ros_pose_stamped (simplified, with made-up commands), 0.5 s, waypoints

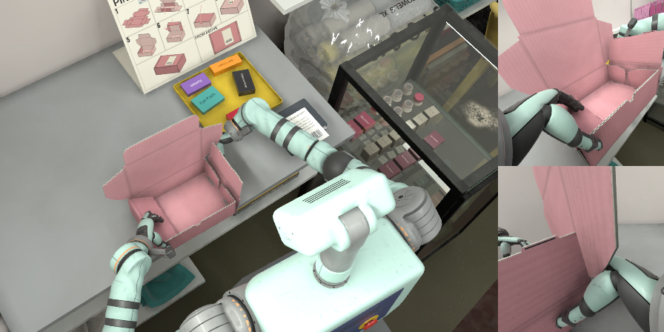R 501 3 906, -63 58 -51, 70 72 -5, 77, tips 12 -6 104, 18 83 106, 3 83 105. L 382 189 917, -3 -48 -88, -98 18 -7, 60, tips 13 -5 106, 17 -74 107, 5 -81 105. Base. Camera -184 380 2340, 39 -30 -87, -50 -86 7
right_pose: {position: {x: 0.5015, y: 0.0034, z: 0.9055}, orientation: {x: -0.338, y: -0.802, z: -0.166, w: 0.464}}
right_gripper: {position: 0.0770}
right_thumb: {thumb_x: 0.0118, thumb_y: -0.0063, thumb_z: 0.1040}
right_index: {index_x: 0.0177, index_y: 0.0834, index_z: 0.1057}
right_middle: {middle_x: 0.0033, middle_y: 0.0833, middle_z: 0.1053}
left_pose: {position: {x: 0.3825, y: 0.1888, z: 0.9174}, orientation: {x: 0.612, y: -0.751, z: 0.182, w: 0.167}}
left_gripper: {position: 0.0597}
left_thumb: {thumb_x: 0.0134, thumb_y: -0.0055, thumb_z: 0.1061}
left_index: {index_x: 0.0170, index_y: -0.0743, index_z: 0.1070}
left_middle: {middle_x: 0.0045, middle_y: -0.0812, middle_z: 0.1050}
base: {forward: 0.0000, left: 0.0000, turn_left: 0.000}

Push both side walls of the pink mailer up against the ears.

right_pose: {position: {x: 0.5014, y: 0.0040, z: 0.9053}, orientation: {x: -0.338, y: -0.802, z: -0.166, w: 0.464}}
right_gripper: {position: 0.0746}
right_thumb: {thumb_x: 0.0122, thumb_y: -0.0044, thumb_z: 0.1045}
right_index: {index_x: 0.0178, index_y: 0.0828, index_z: 0.1059}
right_middle: {middle_x: 0.0033, middle_y: 0.0829, middle_z: 0.1053}
left_pose: {position: {x: 0.3824, y: 0.1891, z: 0.9146}, orientation: {x: 0.625, y: -0.748, z: 0.145, w: 0.170}}
left_gripper: {position: 0.0572}
left_thumb: {thumb_x: 0.0131, thumb_y: -0.0055, thumb_z: 0.1050}
left_index: {index_x: 0.0180, index_y: -0.0754, index_z: 0.1061}
left_middle: {middle_x: 0.0033, middle_y: -0.0783, middle_z: 0.1051}
